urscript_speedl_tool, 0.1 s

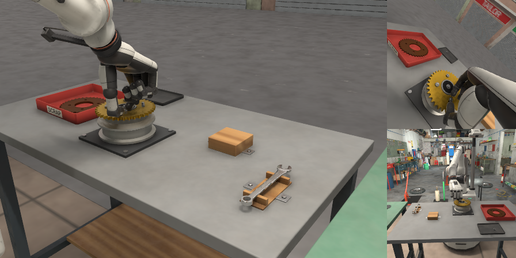R -169 327 872, 0 100 -1, 38 0 92, 7, tips 24 46 154, 25 88 157, 9 61 105, -14 57 94, -30 56 85. Base. Camera 409, -1 39 92, 100 1 0

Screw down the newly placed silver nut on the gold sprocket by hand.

speedl(in_tool([0.001, 0.008, -0.005, 0.02, 0.00, -1.22]), a=5)
rq_move(241)
set_thumb([0.000, 0.000, 0.000])
set_index([0.000, 0.000, 0.000])
set_middle([0.000, 0.000, 0.000])
set_ring([0.000, 0.000, 0.000])
set_little([0.000, 0.000, 0.000])
set_base([0.000, 0.000, 0.00])
